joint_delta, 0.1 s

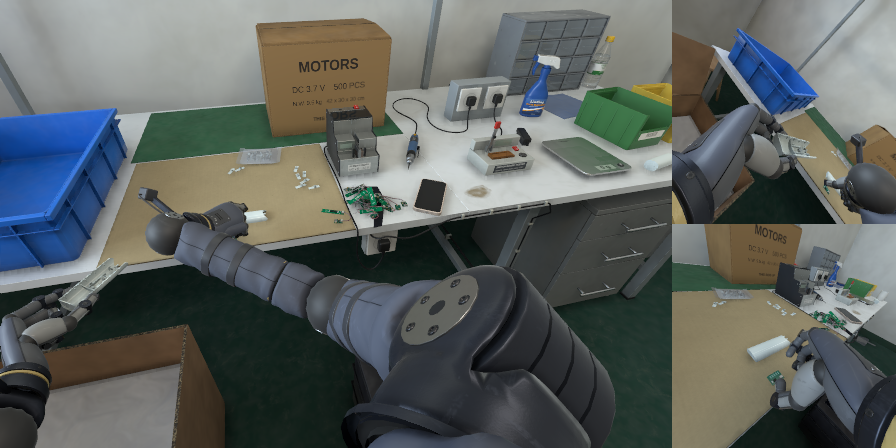R joints 38 25 -22 74 -24 -98 110, 633 -463 41, 37 -31 -87, -22 -94 24, 23, tips 16 20 107, 17 74 108, 6 44 75, -10 40 66, -21 39 60. L joints 45 10 -63 83 -10 -25 137, 628 -155 131, 24 -95 -18, -97 -24 0, 17, tips 15 -24 124, 15 -68 125, 6 -45 63, -10 -43 56, -22 -42 51. Torso joints 607. Camera 95 -72 578, 40 -65 -65, -85 -53 0

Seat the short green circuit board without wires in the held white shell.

R530466524446487464551499t500500500i500500500m500500500r500500500l500500500 L500500500500500500500485t501482495i503518495m500500500r500501500l501500500
